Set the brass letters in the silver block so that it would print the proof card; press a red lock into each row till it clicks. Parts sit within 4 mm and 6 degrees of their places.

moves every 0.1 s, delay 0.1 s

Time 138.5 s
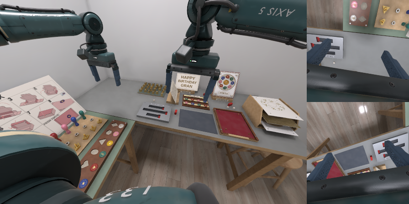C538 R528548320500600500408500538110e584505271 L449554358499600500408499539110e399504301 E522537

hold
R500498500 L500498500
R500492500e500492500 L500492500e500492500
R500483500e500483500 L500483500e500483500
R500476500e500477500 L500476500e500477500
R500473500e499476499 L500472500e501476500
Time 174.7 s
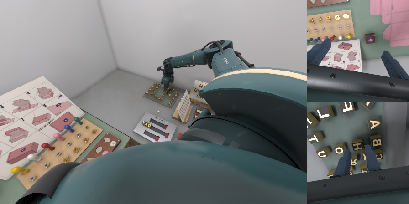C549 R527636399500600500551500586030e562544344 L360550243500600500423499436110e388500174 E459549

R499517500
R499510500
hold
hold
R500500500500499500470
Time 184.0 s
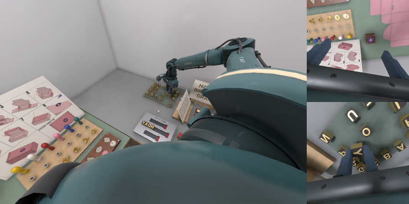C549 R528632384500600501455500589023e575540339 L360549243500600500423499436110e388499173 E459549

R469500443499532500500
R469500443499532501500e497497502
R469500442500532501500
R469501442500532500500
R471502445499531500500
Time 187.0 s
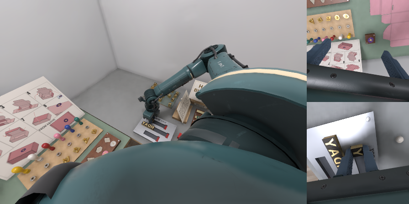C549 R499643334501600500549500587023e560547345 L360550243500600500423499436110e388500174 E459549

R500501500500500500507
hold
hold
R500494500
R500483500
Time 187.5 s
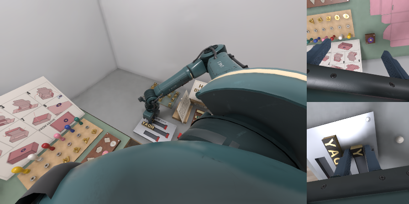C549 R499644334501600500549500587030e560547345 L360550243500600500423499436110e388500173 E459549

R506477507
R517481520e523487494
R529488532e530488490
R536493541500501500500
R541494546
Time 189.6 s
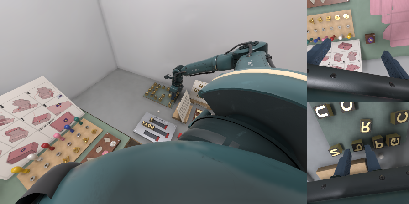C549 R539639378500600500551500586030e583541335 L360550243500600500423499436110e388499174 E459549

R500510499
hold
hold
R500500500500500500470
hold
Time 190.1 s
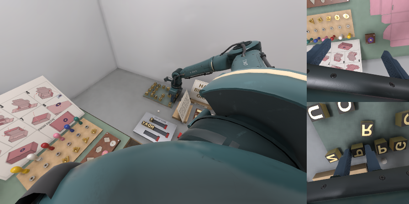C549 R539643378500600500551500586030e580542336 L360549243500600500423499436110e388499174 E459549

hold
hold
hold
hold
R500482500
R499467498
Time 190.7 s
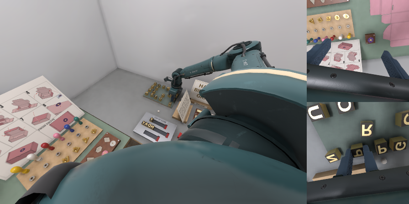C549 R539642378500600500551500586023e580541336 L360549243500600500423499436110e388499174 E459549

R490470487
R481484472500499500500
R472493460
R467497454500499500500
R464500449
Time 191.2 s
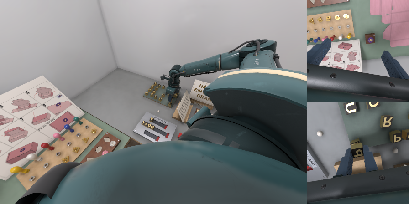C549 R530631365500600500550500586023e586539332 L360549243500600500423499436110e388499173 E459549

R464501448499499500500
R464501448499499500500e480500513
R465501450500499500500e473499516
R469504455
R475507464
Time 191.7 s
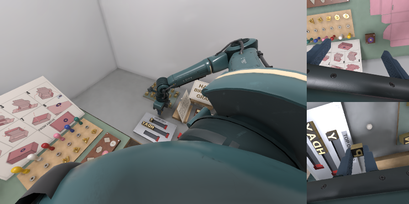C549 R511632339501600501549499587023e577540338 L360550243500600500423499436110e388499174 E459549

R484509477499500501500
R491509488
R496506495
hold
hold
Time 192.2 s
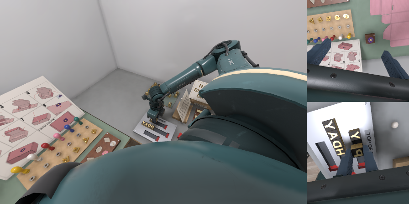C549 R504636330500600500549500587023e568543342 L360550243500600500423499436110e388499174 E459549

hold
R499506501494499502500
R498512502490499503500
R498511502492500503500
R499506501
R500503501500500500500
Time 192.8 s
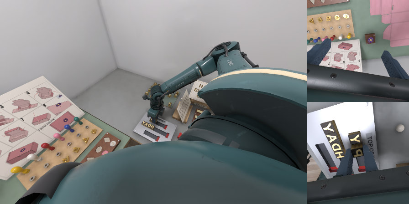C549 R504640331497599490548510587023e568544342 L360550243500600500423499436110e388499173 E459549

R501502502502500499500
R501503501504500498500
R501504500506500497500
R500505500506500497500
R499505500505500498500
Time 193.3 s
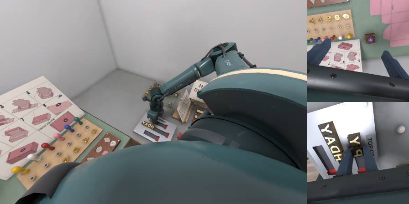C549 R504642331499600495548505588023e566545343 L360550243500600500423499436110e388499174 E459549

R498503501
R498501501501500499500
R498500501
hold
hold
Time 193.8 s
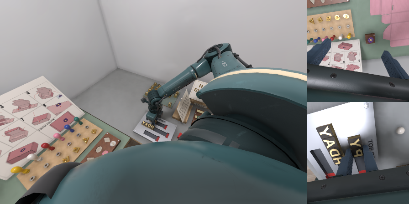C549 R503643331501600500548500588023e563546344 L360550243500600500423499436110e388499174 E459549

hold
R500500500500500500510
R500500500500500500507
hold
hold
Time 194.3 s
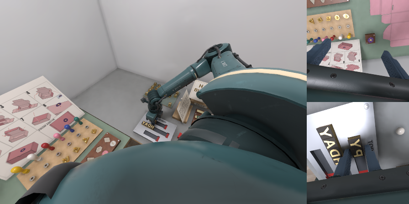C549 R503643331501600500548500588030e563546344 L360550243500600500423499436110e388499174 E459549

R500494500
R500483500
R505477508500494501500
R514480521501484503500
R523486533501474504500
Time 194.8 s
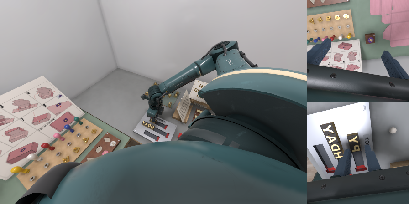C549 R504636334500600500543500591030e567543343 L360550243500600500423499436110e388499174 E459549

R529490542501467505500e539488482
R531492545501464506500
R530493544500465507500
R530494542500465506500
R530494543499465506500
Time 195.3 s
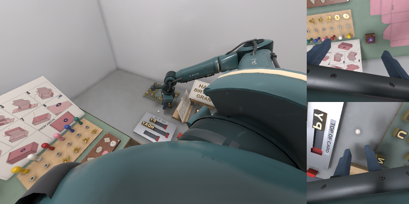C549 R519631355489599498486501599030e585539334 L360550243500600500423499436110e388500174 E459549

R530495542498465506500
R531497542497464505500
R531499542497464505500
R530503540496465504500
R528508536496468504500
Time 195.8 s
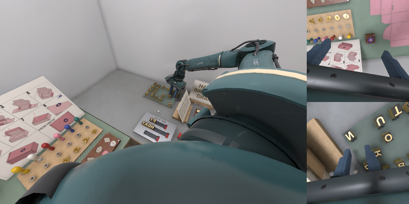C549 R536630377484597484430500571030e586540333 L360550243500600500423499436110e388500174 E459549

R521511528497475503500
R513512517499485501500
R506509508500493500500
R503505503
R501501501
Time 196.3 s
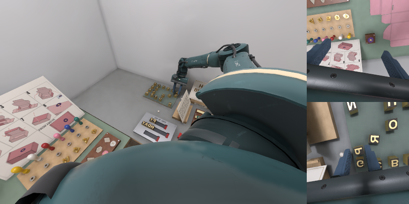C549 R544635387487596475411500546030e574544340 L360550243500600500423499436110e388500173 E459549

hold
hold
R501508500500499500500
R501517500
R501520500
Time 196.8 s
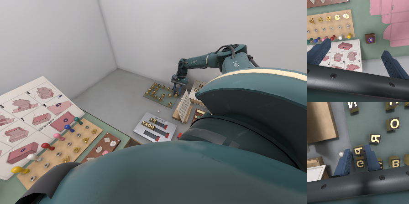C549 R545637387487596475411500546030e573545340 L360550243500600500423499436110e388500174 E459549

R500517501
R500510500
hold
hold
hold
R500500500500500500470
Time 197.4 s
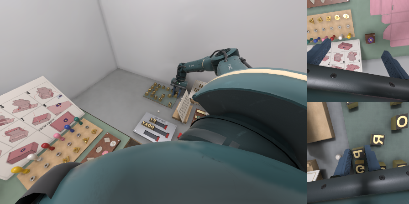C549 R545643387487596475411500545030e570549341 L360550243500600500423499436110e388500174 E459549

hold
hold
hold
hold
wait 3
R500483500
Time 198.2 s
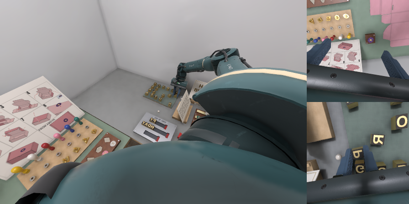C549 R545643387487596475411500545023e570549341 L360550243500600500423499436110e388500174 E459549

R499467498500498500500
R492469486500490500500
R484483471500480500500
R477493458500470499500
R473497452500465500500
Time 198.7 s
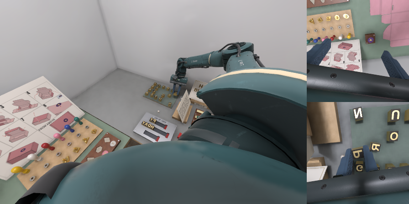C549 R541632381491596474405500532023e577543338 L360550243500600500423499436110e388500174 E459549

R471500447499462500500e500494501
R470500447499462500500
R469500446500460500500
R470500447500461500500
R470501447499461500500
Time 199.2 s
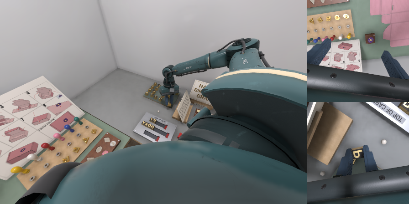C549 R524631352512596476409500458023e576540339 L360550243500600500423499436110e388499174 E459549

R471502450499463500500
R474504456499467500500
R479507464500474500500e467503511
R486509477500483500500
R492508488500491500500
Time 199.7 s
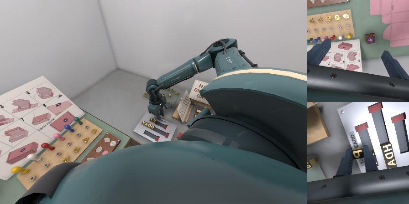C549 R512633331523596485445500417023e563542344 L360550243500600500423499436110e388499174 E459549

R497505495499497500500
R499502499
hold
hold
R499506502505500497500
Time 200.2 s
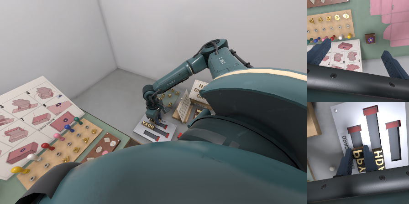C549 R510636328524596487452500412023e559543345 L360550243500600500423499436110e388499174 E459549

R498512503509499494500
R497512501
R498507500502500498500
R499503499
R499501498499500501500
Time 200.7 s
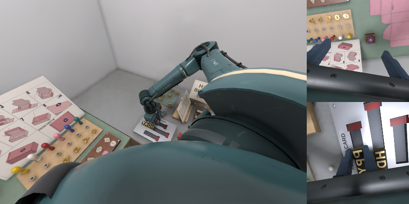C549 R509640328530595495453510412023e552545346 L360550243500600500423499436110e388499174 E459549

R500502498496500502500
R501504500494500503500
R501505501494500504500
R500505502496500503500
R498503502498500501500
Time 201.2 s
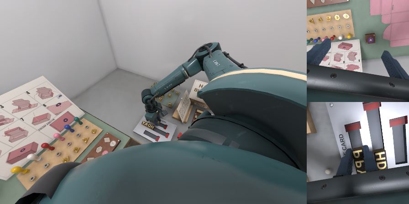C549 R509642328526596487452501412023e555546346 L360550243500600500423499436110e388499174 E459549

R497501502
hold
hold
hold
R500501500500500500510
R500501500500500500507
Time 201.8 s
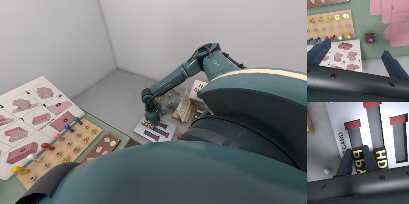C549 R508642329525596486452500412023e555546346 L360550243500600500423499436110e388499174 E459549

hold
hold
R500494500
R500483500
R499478505500508501500
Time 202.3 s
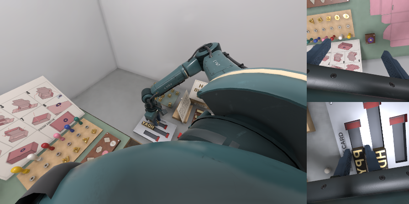C549 R508641329525596486453500412030e555546346 L360550243500600500423499436110e388499174 E459549

R499482512501521502500
R498489519502534502500
R498494524503543503500
R497497527503548503500e520496494
R497498530504551502500e515496495
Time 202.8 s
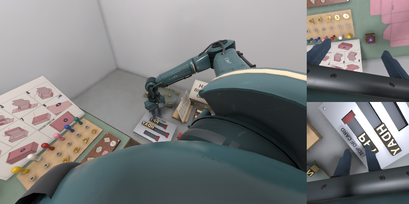C549 R507634337512597480414500448030e564543344 L360550243500600500423499436110e388499173 E459549

R497498532505552501500e514496495
R498498532505551500500
R498498532505552500500
R498498532505552499500
R499498532504552498500
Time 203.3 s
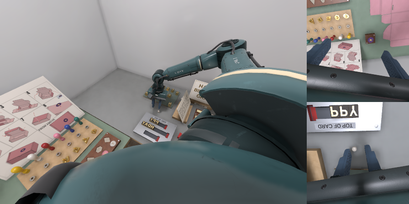C549 R506633354494599486408500539030e571542341 L360550243500600500423499436110e388499174 E459549

R499498533503552497500
R500498533503552496500e494496503
R500498532502552496500
R500498531502552496500
R500498530501551495500
